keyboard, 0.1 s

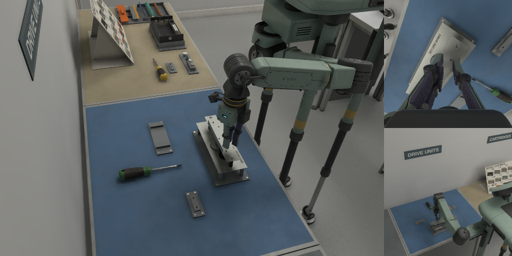R 130 687 736, 0 100 0, -67 0 -74, 17. Base. Camera 814, 2 66 76, 100 -2 0

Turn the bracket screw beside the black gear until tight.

> a4 w14 q4
